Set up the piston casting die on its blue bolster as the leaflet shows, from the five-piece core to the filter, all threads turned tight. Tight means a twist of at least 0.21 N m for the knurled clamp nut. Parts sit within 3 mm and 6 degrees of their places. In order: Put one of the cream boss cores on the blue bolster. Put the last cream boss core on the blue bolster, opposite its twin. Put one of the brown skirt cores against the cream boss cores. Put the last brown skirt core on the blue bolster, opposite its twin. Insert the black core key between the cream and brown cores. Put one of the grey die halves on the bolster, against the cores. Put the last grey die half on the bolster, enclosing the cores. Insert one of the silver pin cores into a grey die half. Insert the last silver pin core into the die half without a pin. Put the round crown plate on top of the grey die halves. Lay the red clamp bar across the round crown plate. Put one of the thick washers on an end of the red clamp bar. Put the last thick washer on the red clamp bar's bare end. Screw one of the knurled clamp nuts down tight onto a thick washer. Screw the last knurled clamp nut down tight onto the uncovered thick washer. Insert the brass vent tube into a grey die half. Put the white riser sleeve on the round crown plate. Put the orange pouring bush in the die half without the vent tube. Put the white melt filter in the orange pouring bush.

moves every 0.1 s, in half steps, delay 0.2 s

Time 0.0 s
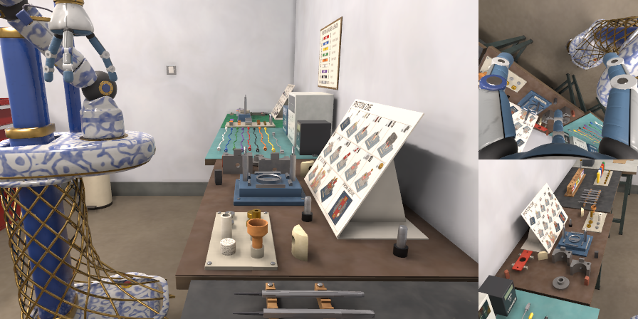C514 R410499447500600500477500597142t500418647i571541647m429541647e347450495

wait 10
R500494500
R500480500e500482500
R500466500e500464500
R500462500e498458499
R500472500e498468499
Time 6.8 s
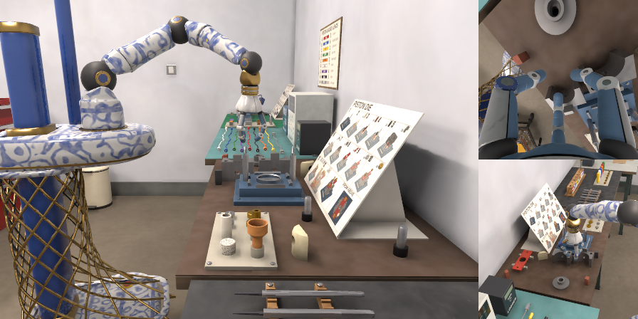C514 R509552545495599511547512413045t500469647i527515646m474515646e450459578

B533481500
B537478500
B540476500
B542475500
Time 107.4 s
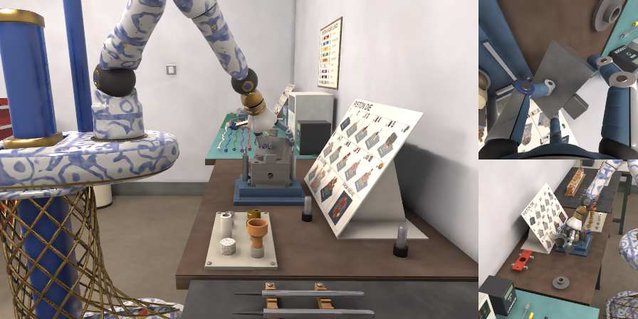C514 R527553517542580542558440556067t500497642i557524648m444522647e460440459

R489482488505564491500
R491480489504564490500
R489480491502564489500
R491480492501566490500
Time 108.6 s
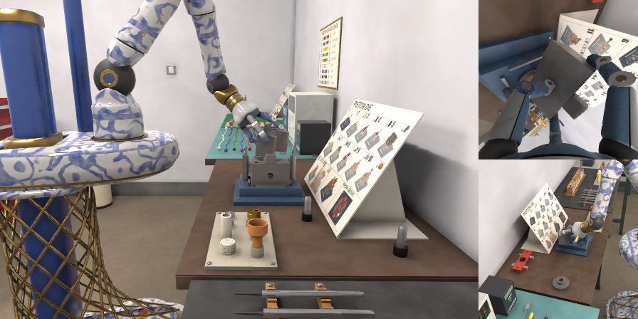C514 R523547508560566456552425458067t500496642i557522648m444520647e465434504

R498490493492564493500
R498496493491564495500
R500502494490564496500
R504510498490564496500
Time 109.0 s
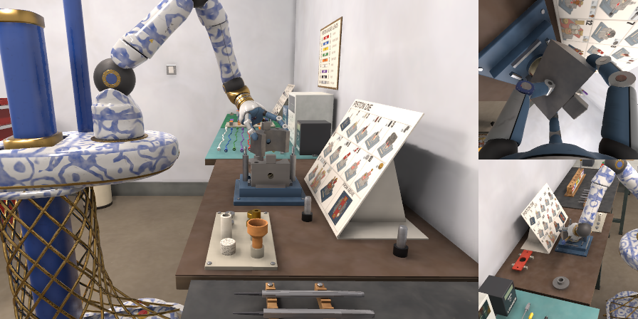C514 R522546505535562429525421444067t500496642i557522648m444520647e473443511

R505522497491556498500
R505536488493542499500
R501542480496526499500
R500536479
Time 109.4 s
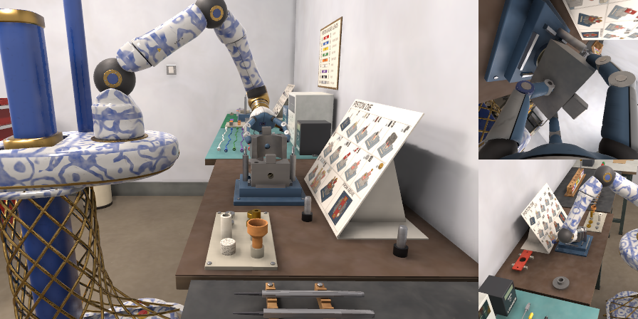C514 R522552503503557418501418443067t500496642i557522648m444520647e483457515

R499522483498502499500
R499506492
R498496499
hold
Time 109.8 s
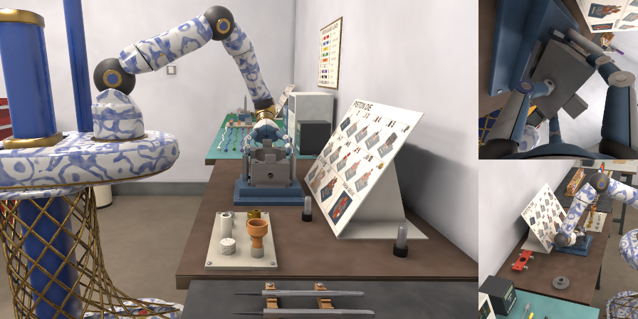C514 R522559499498556417498417444067t500496643i557521648m444519647e486462515

hold
R501492493502498501500
R500496484
R499498486502498501500
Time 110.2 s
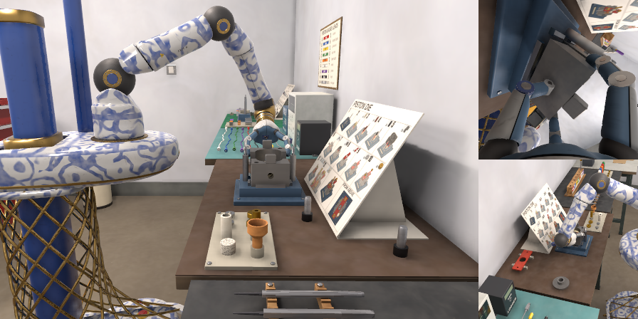C514 R522559499499557418499418443067t500496643i557521648m444519647e486462514

R500498497
R499500504
R497502503
R499506502
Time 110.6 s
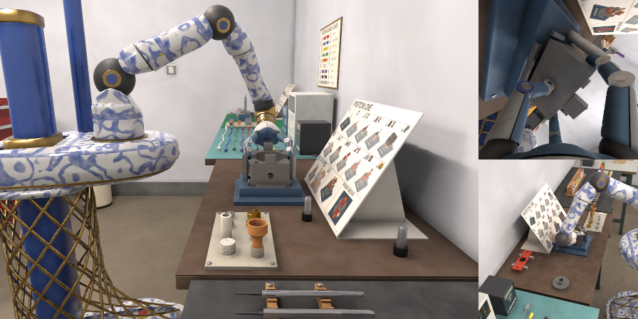C514 R523561497499558418500418442067t500496643i557521648m444519647e487462513

R499504502
R499506504
R499504504
hold
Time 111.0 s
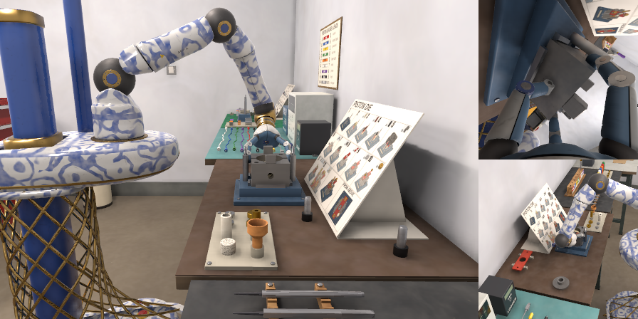C514 R523564497499557418500418443066t500496642i557521648m444519647e487464514

hold
Rt500501502i481494501m520494501
Rt500492507i508505500m491505500
Rt500492507i509505500m489506500
R499500502t500488507i510506499m487508498
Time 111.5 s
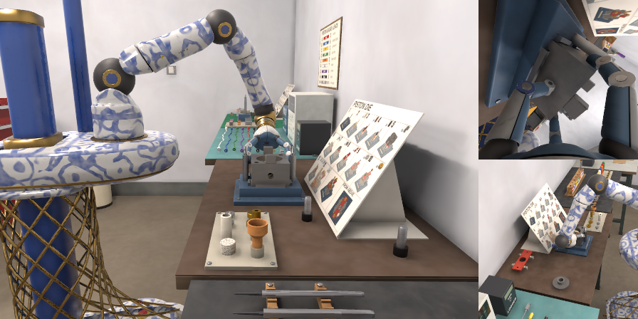C514 R523564497499557418500418443068t500496644i558522648m443520648e488465514

R498508499t500493503i509505499m490506498
Rt500493501i506504499m493504499
Rt500492500i503502500m498501501
Rt500489500
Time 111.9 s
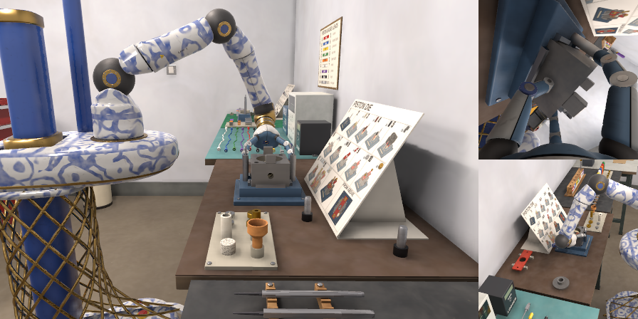C514 R523564497500557418500418443088t500494647i569529648m430528646e488465514

Rt500488501i499499500
Rt500487503
R499506502t500486507
Rt500491507
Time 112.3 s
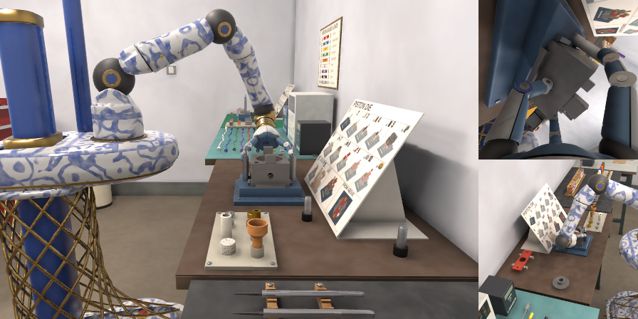C514 R523564497500557418499418443091t500492643i570530648m429528647e488465514

Rt500497506
R499504504t500499505
R499498510t500497505
R500496518t500494504
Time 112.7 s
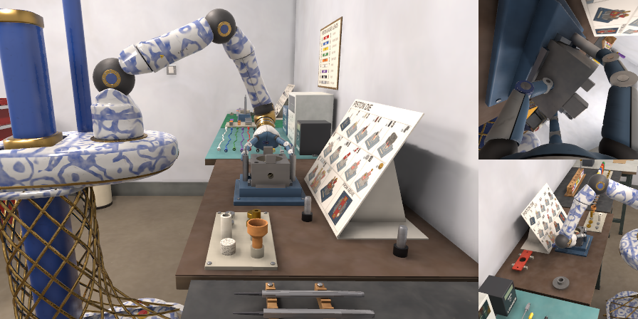C514 R523564497500557418500418443089t500494646i569529648m429528648e487465514

R499496526t500493502
R499494528t500493498
R499488531t500489499
R501476533t500494497i500501500m501501500
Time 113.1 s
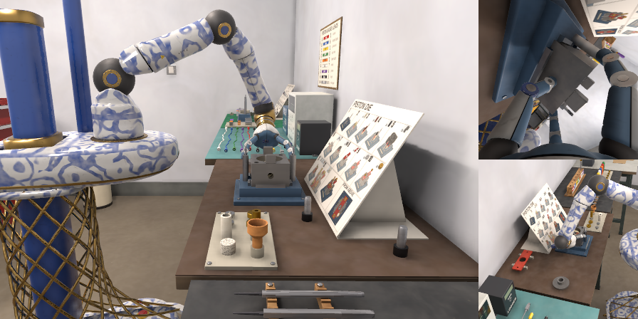C514 R523563501499557418500418443091t500491649i569529648m429528648e487465517

R501464530t500504498i498505500m503505500
R500452521t500508498i498507499m504507499
R500448516t500507500i498507499m503507499
R501464508t500504500m501505499
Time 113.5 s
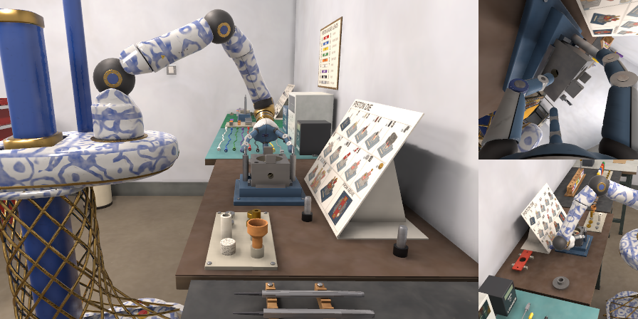C514 R523557508500557418500418443093t500486647i568532648m431531648e485462519

hold
Ri500501500m500502500
hold
hold
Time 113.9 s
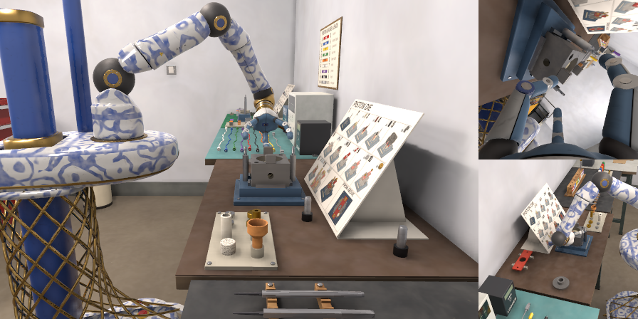C514 R523551509500557418500418443091t500492646i567537647m433537647e484459518

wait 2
R500502500
hold
R500502500
hold
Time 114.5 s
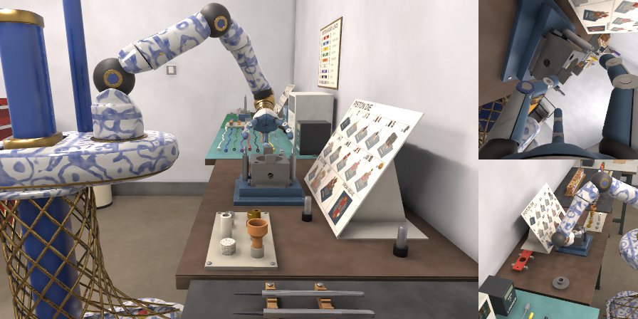C514 R523551509500557418500418443092t500492646i567538647m433538647e484460519

hold
R500484500t500487500i496498500m504498500
R500466500i491496500m509495500
R500444500i490495500m510495500
R500426500i490495499m509495499
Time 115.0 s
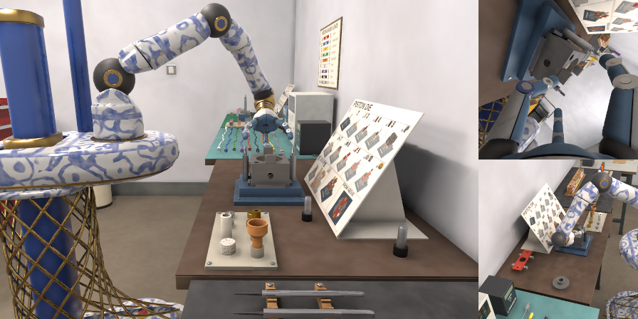C514 R523550509500557418500418443092t500486647i564536647m436537647e483458518

R500416500i490495499m509495499
R500418500i490494500m510494500
R500436500i489493500m511494500
R500456500i489493500m511494500
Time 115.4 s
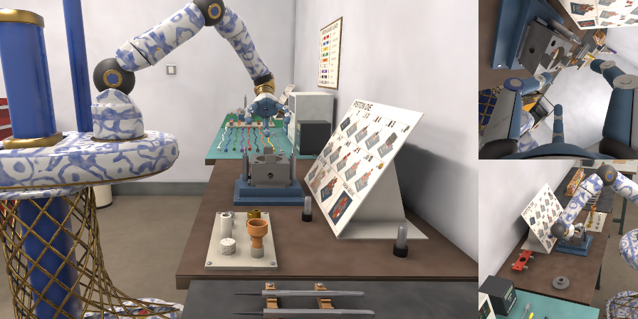C514 R523534509500557418500418443078t500479646i552530646m448530646e477448515

R500476500i489494500m511494500
Ri489494500m511494500
Ri490494500m510494500
Ri490494500m510494500
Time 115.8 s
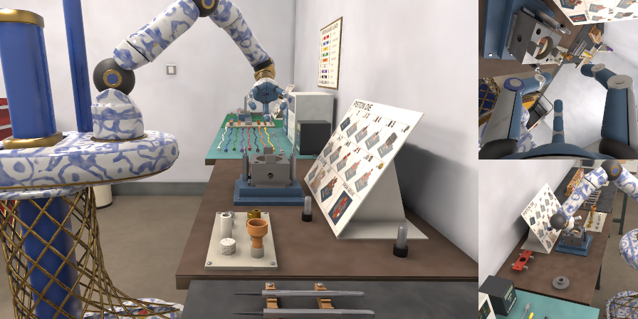C514 R523526509500557418500418443058t500479646i539522646m461523646e474446515

Ri490494500m510494500
R501500498500500497500i490494500m510494500
R507502492501502493500i490494500m510494500
R516502485503504484500t500502499i498499499m502499499
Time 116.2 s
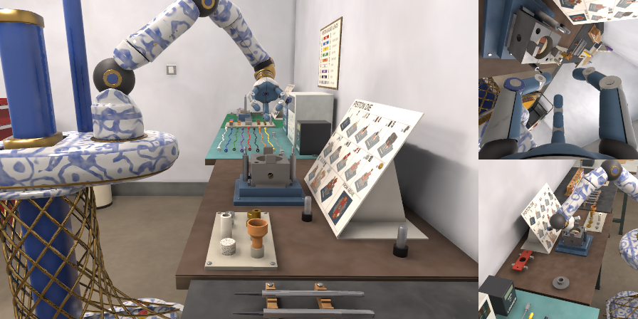C514 R523526509500557418500418443040t500479646i527515646m473516647e474446515

R527504475505506473500t500506498i495498498m505497498
R535506466507508461500t500499500i497499500m503498500
R544506456512510452500t500500501i497498500m503498500e483480486
R552502447516514445500t500502499i494496498m506496498e478474486
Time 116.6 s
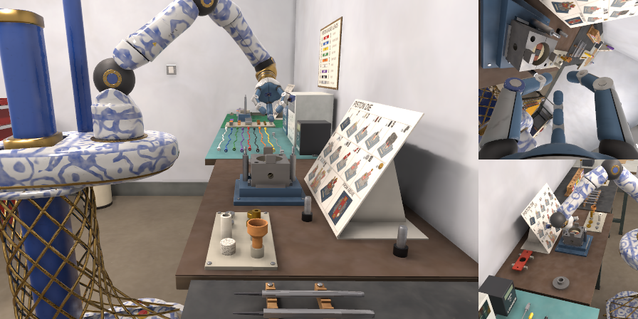C514 R527527506505559419486420441027t500482645i520512645m479512645e474444513

R557498438521516436500t500499501i501500501m499501501e473470482
R559494429526518430500i501500501m500500501e469466478
R557490422533518428500e463462476
R552486418540520426500t500498500e459460475
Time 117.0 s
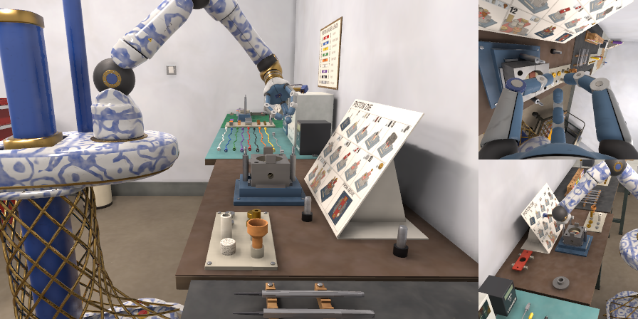C514 R539528494522563425449442437023t500482646i517510646m482510646e469439509

R541482416549524426500t500499500e453460472
R527478417557526428500e447460470
R509476420566530433500e441460470
R492478427577532439500e438462470
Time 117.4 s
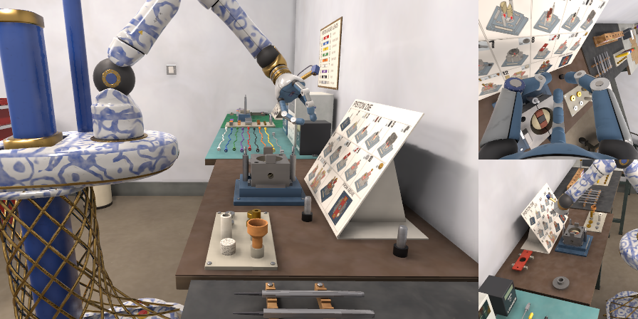C514 R549525478544566439421497439026t500479647i518510646m482510646e460431504

R480478440583530447500e438464470
R482476460579516460500e448472468
R502474489564490476500e469484468
R524482513536460495500e496500468
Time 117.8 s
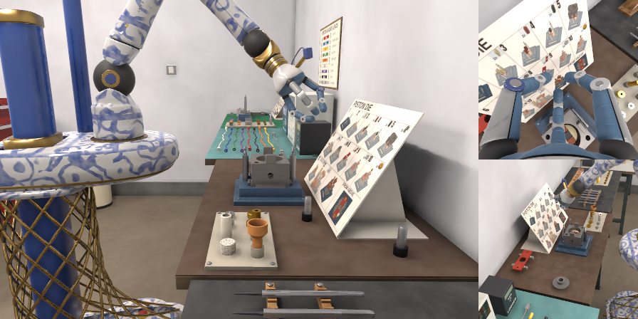C514 R548521465562571466421556473026t500479647i518510646m482510646e448424498

R528494522511440509500e519510466
R514508515496434520500e527514465
R492516501492438527500e527516463
R470524482490446533500e524516460
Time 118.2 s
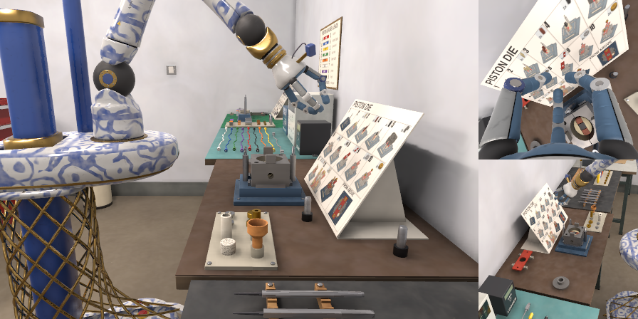C514 R552518468566575501430562465026t500479647i518510646m482510646e450425491

R455526463486452538500e521516460
R445524447484460539500e520516462
R439522436484468539500e517516465
R438516431483476538500e513514466
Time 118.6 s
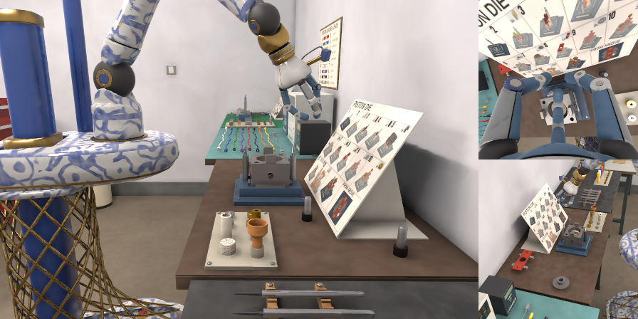C514 R544523464543589515436542435026t500479647i518510646m482510646e454428483

R441510428484480537500e511514469
R446504431485486532500e510514474
R455502439486490528500e508510478
R463498452487492521500e506508484
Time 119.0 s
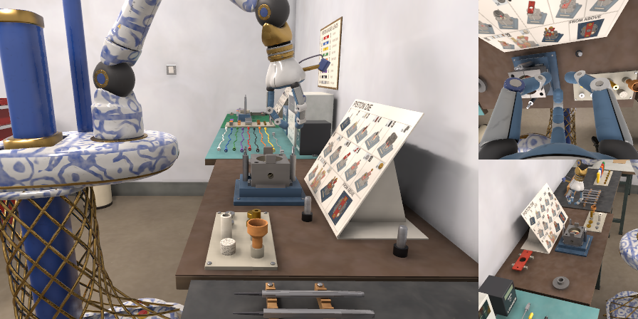C514 R530526449516598509440517422026t500479647i518510646m482510646e456430477

R473498464491494516500e505506488
R484498478494498510500e504506493
R495498490
hold
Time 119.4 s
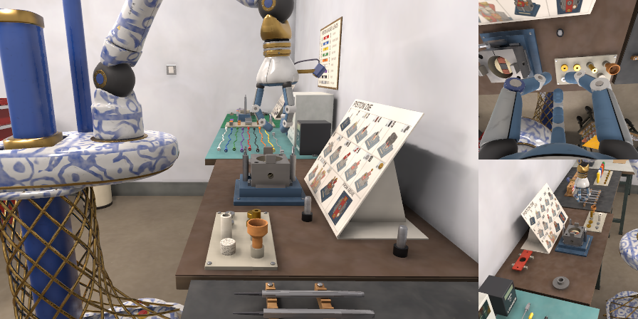C514 R522526440502600503442503418026t500479647i518510646m482510646e456431474

R500498500
R500500500
hold
R506496500
R513494501
R526520501500498500500
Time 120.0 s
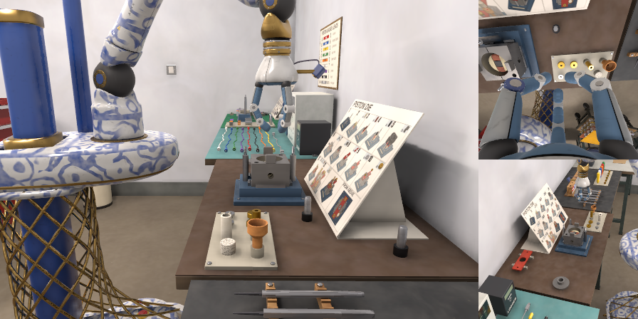C514 R522526439501600501442502418026t500479647i518510646m482510646e457432474

R536554502500496500500
R550586501500496503500
R560604502499494502500
R562610501500494500500
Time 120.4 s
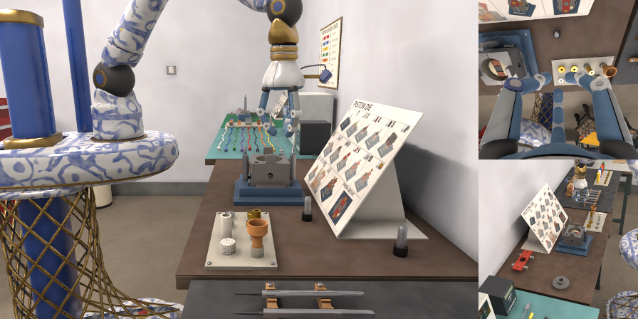C514 R528533439501600502444502417026t500479647i518510646m482510646e465438472

R557604502500494500500
R540586500498496499500
R520562501
R506534502
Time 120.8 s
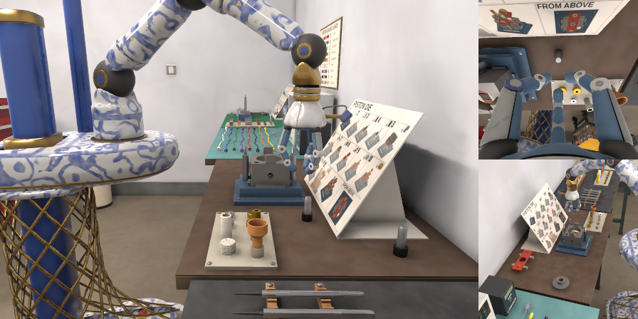C514 R540555439498600502447501415026t500479647i518510646m482510646e478454468

hold
R501502498
hold
hold
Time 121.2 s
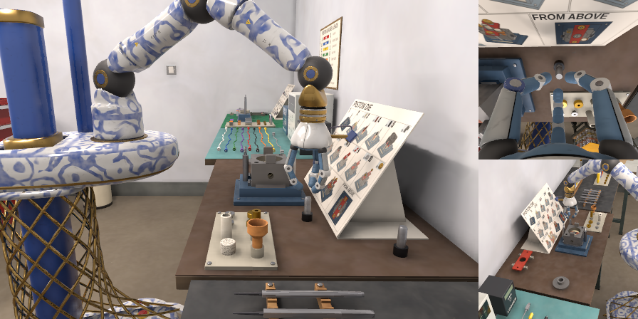C514 R542561439499600502447501415026t500479647i518510646m482510646e480457468

R500506500
R499518502
R498530499
R498538499
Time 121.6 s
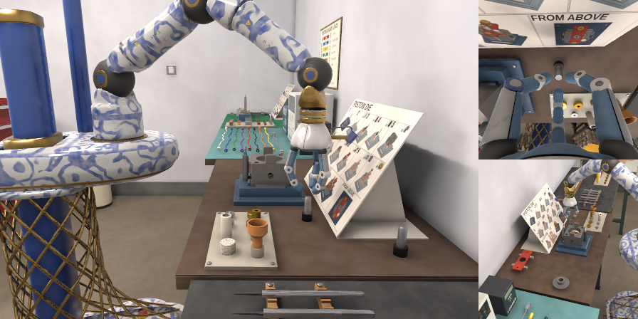C514 R542563439500600502447501415026t500479647i518510646m482510646e480457468

R498536499
R500530500
R500518500
hold
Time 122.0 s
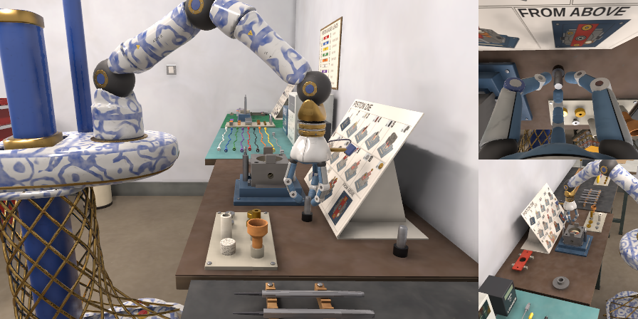C514 R542570439499600502447501415026t500479647i518510646m482510646e482461467

hold
hold
Rt500505500i496499500m504498500
Ri496498500
Rt500505500i496498500m504498500
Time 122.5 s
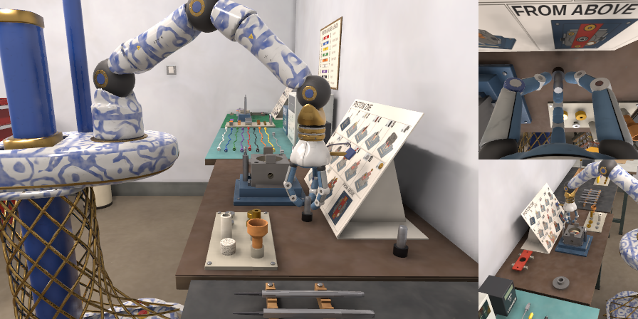C514 R542571439500600502447501415024t500480647i518510646m483510646e482462467

Rt500505500i496498500m504498500
Rt500505500i496498500m504498500
Rt500505500i496498500m500499500
Rt500500499i498499500m499500500
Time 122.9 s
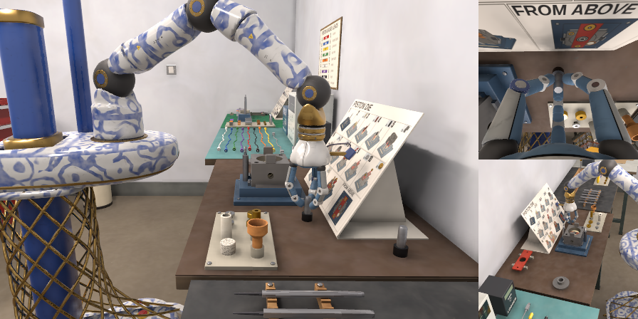C514 R542571439500600502447501415014t500486647i513508647m486508647e482462467

Rt500504498i496497498m506496497
Rt500507496i493495495m511494494
Rm510494495
Ri493496496m509495496
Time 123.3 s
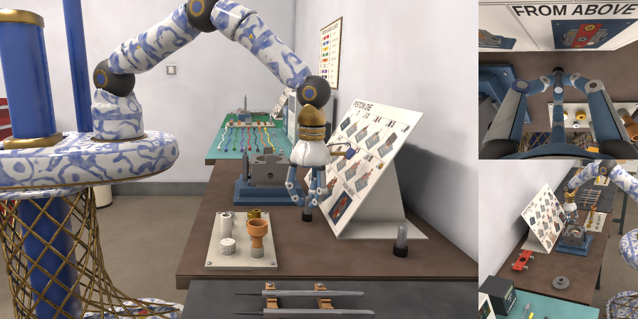C514 R542571439500600502447501415012t500487647i512507647m487508647e482462467

Rm508495496
hold
hold
R497496497508502494500
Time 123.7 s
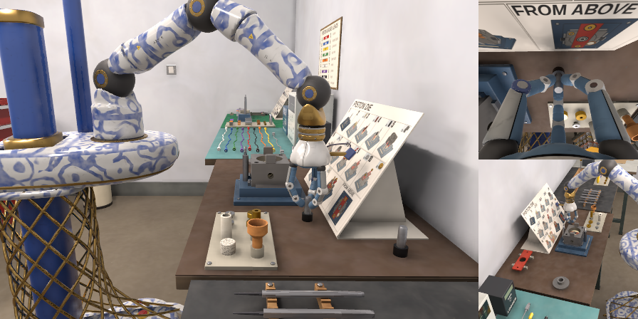C514 R542571439500600502447501415011t500487646i512507646m487508647e482462467

R494494492516502488500
R489496482529500482500
R487498478538500477500t500508497i491496496m510494495e446508403
R485500474546500471500t500509496i490495495m511493494
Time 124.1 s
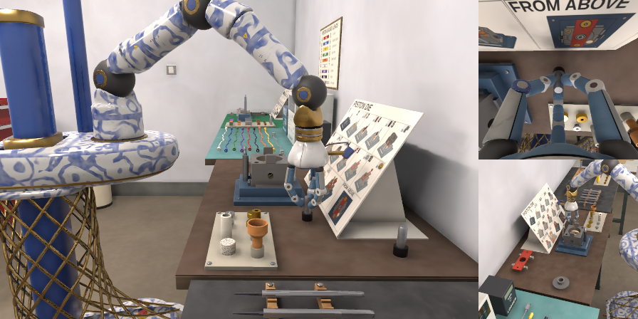C514 R541570438507599513447515416011t500487646i512507646m487508647e478461459

R482500471552500468500
R482504471548500470500m512493494
R485508471538500475500i490494494
R487510475529500482500
